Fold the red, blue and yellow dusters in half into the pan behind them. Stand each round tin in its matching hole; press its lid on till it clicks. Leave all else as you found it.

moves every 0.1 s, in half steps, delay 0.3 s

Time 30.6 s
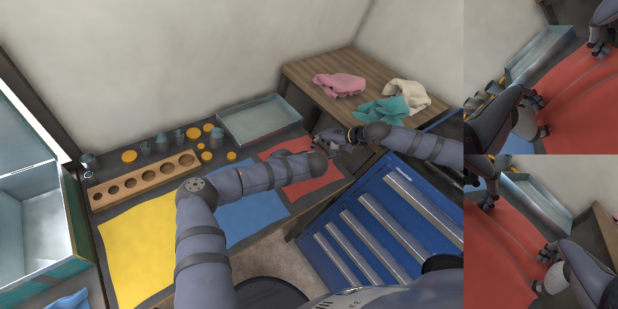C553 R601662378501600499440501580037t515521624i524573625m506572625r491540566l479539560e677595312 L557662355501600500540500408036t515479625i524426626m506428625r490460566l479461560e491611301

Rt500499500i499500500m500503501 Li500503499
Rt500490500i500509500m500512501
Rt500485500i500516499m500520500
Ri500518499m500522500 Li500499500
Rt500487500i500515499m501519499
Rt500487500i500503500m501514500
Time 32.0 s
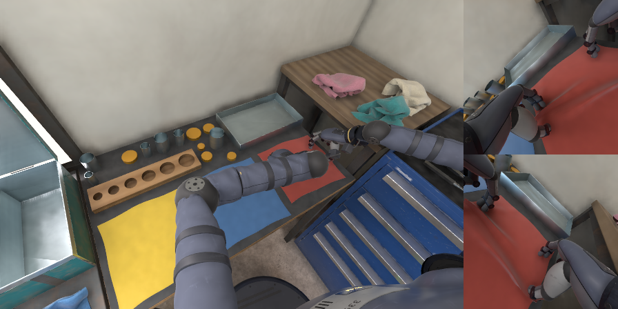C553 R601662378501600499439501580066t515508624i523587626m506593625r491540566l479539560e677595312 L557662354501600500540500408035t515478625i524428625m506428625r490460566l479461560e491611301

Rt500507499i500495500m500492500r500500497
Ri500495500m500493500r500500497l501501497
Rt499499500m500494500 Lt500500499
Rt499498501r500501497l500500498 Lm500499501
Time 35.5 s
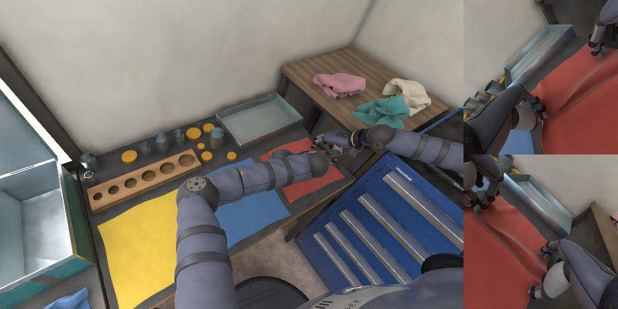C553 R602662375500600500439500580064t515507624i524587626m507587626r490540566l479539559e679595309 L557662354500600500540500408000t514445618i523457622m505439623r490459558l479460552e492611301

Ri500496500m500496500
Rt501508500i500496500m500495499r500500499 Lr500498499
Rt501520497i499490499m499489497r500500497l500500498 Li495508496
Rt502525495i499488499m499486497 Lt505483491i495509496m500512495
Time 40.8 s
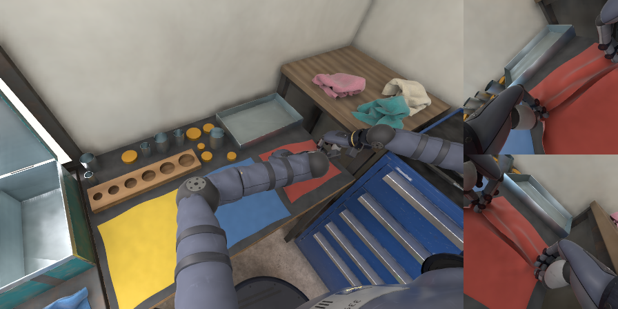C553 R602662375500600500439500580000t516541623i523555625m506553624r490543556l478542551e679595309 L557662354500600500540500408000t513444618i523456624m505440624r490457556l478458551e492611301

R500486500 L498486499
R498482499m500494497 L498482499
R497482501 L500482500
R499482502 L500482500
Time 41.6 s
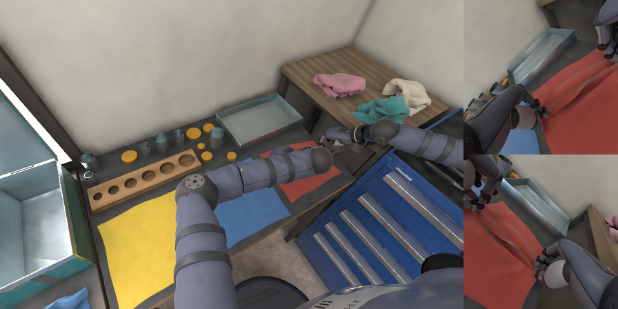C553 R602656376500600500439500580000t517541623i524555625m506553624r490543556l478542551e680594309 L557657354500600500540500408000t514444618i523456624m505442623r490457556l478458551e491609302

R500496500
Lt504489495i499505496m501506497r500499498l500499498
Lt503497500i501501498m501502499
Lt501505504i502497500m501498501r500499498
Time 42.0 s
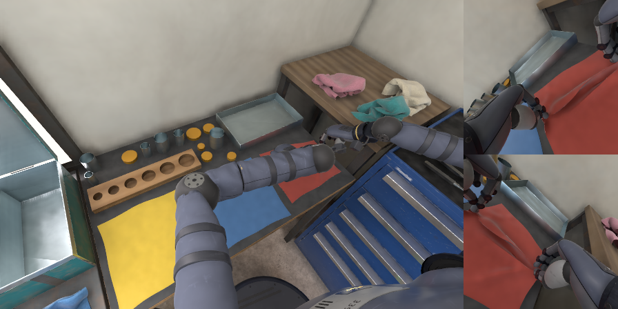C553 R602655376500600500439500580000t517541623i524555625m506553624r490543556l478542551e680593309 L557655354500600500540500408000t513444618i521457622m505442623r490457556l478458551e491608302

Lt500512506i502494501m500496502
R500498500 L498498499r500501502l501501502
R500494500 L498494499t499511504r500501504l501502503
R499488502 L500488500i501497502r500502505l501502504
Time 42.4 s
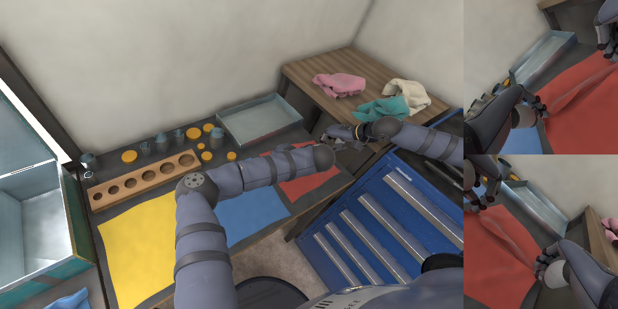C553 R602654376500600500439500580000t517541623i524555625m506553624r490543556l478542551e680593308 L557655354500600500540500408000t514443620i524454622m505439624r490456554l478457549e491608302

R499482502 L500482500
R496476503 L500474500i501498501l500500502
R496470503 L497470501r500500501e497474505
R495468504 L497470501i501499500l500500501e493456508
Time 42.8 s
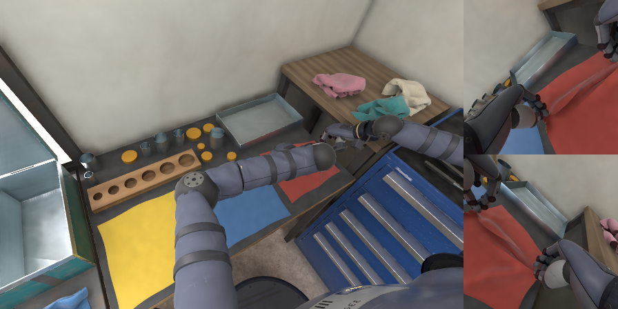C553 R602652376500600500439500580000t517541623i524555625m506553624r490543556l478542551e680593309 L557652354500600500540500408000t512451623i524452623m505437625r490458559l479460553e491607302

R495468504 L497470501m501501499e498458508
R497470505 L499468502e500474504
R497468505 L499468502t502495498i499503499m500504498r500500501e498472504
R495468504 L499470502t503482492i497508497m500509497e494458503
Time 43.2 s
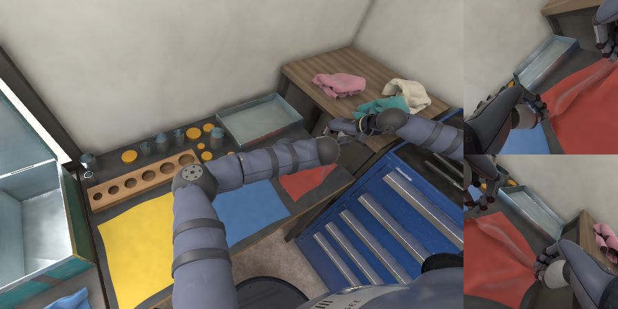C553 R601646377500600500439500580000t517541623i524555625m506553624r490543556l478542551e680592309 L557646354500600500540500408000t512452623i525451623m505437625r490458560l478460554e490600303

R495468504 L497470501t505473485i495513494m499514494r499500499l500500499e498462504
R495470504501500503500 L496468503502500501500t503483491i497508496m500508496r499500497l501499498e499474502
R495470504 L496468503t502494497i501503498m500504498e496482500
R495470504504500502500 L496470503502500501500t504503501i505499500m501501500r500499497l500499498e496476500
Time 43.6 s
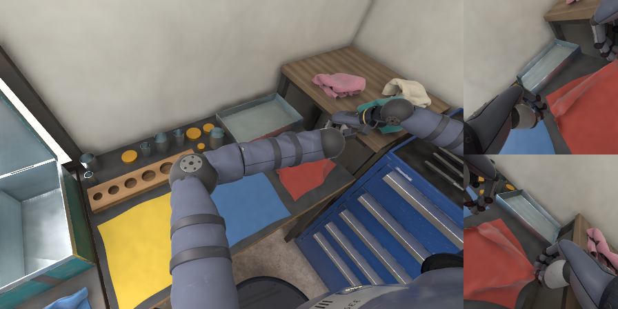C553 R600639378500600500439500580000t517541623i524555625m506553624r490543556l478542551e679590310 L556639355500600500540500408000t513447621i522454622m506440624r490458560l478460554e490592304

R494470506e502498501 L497470501504500502500t501510504i502495503m500498502l500500498e497460501
R494472506504500502500e498490504 L497472501504500502500m500498501l500500499e498460499
R495474504 L496474503504500502500r500500501l501500501e498476499
R496480503502500501500 L498480504r500501502l501501502e498488499
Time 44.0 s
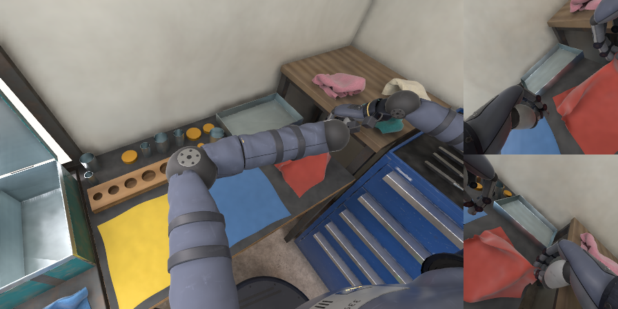C553 R599632379498600502439497580000t517541623i524555625m506553624r490543556l478542551e679589310 L556632355499600502540502408000t514448621i525454622m506438625r490458557l478459552e489586304

R496488503502500501500 L499488502502500501500i500499500r500501503l501501503e498494499
R499494502 Le498494499
L500498500t502501501m500501500
Lr500500501
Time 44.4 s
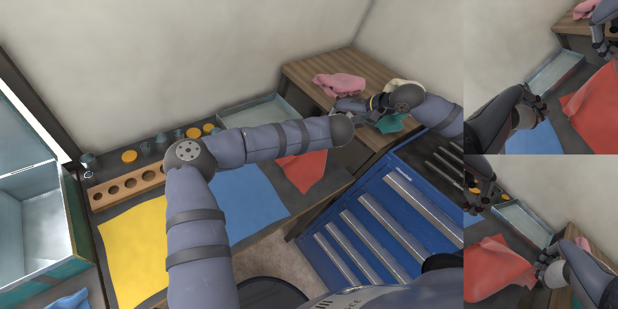C553 R598628380497600504440495579000t517541623i524555625m506553624r490543556l478542551e678588311 L555628356498600504540504408000t513454624i525451624m506437625r490459559l479460553e489583304

Lt502494498i499503499m500504499l500500501
Lt502491496i498505498m500504498r500499498l500499498
Lt501501500i499501500m500499500
Lm500498500
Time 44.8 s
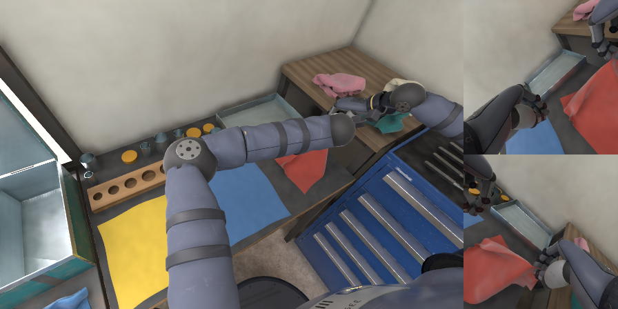C553 R599628380497600504440495580000t517541623i524555625m506553624r490543556l478542551e679588311 L555628356498600504540505408000t513452623i526451624m506439625r490459560l479460555e489582304

Lr500500501l500500501
L500500500t502505501i500498500m501497500
L502502501502500501500t502519503i502485502m501489501l500500502
R500502500 L505506503t502531503i503470502m500479502r500499504l501502505
R501502498 L511510506504500500500t501533501i501467500m500479501r500502506l500501503
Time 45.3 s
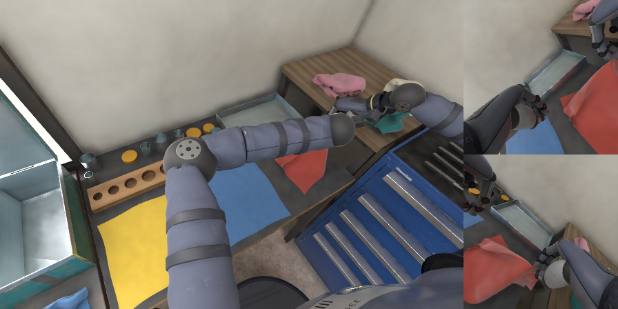C553 R599628380497600504440495580000t517541623i524555625m506553624r490543556l478542551e679588311 L555628356498600504540505408000t513454624i525451624m506438624r490458559l478459553e489582304

R503504499 L514514508506500501500t500524499i499478499l500500503
R503506499 L514516508507500504500t500513498i497488499r500502503l500500502
R503508499 L516518509507500504500
R504508497498500499500 L516520509506500501500t500501499i498498501
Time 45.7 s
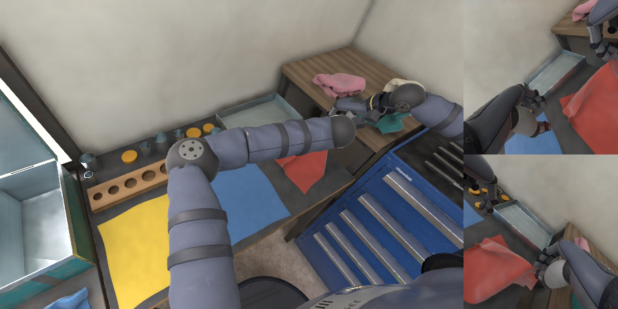C553 R599628380497600504440495580000t517541623i524555625m506553624r490543556l478542551e679588311 L557630357497600507540507408051t515485627i527421625m506417626r490459564l478460557e492583305

R504508497 L514520508506500501500
R503508499 L512520507505500503500i499500500
R503508499 L512518507505500503500
R503508499 L512520507505500503500
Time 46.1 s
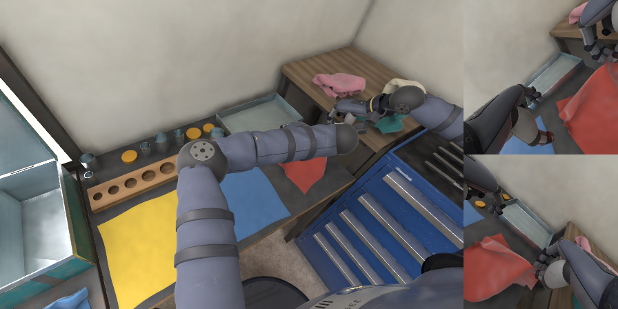C553 R600630380498600503440496580000t517541623i524555625m506553624r490543556l478542551e679588310 L560634359495599511539512409065t515493625i524413626m506414626r490460566l478460559e496585305

R503508499498500499500 L511520506e515524501
R503508499 L509520505504500500500e507534499
R503510499 L509520505504500500500e512534500
R504510497 L509522505504500502500e510524499
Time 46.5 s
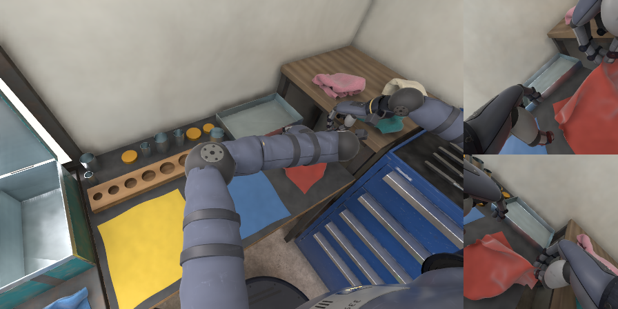C553 R600632380498600503440496580000t517541623i524555625m506553624r490543556l478542551e679589310 L563638361493599515539516409064t515493625i523413625m506414626r490460566l478460559e499589306

R504510497498500499500 L507522504504500502500e510526499
R504510497 L504522505e510528499
R503512499 L504522505e506528497
R503512499 L504522502e505528496
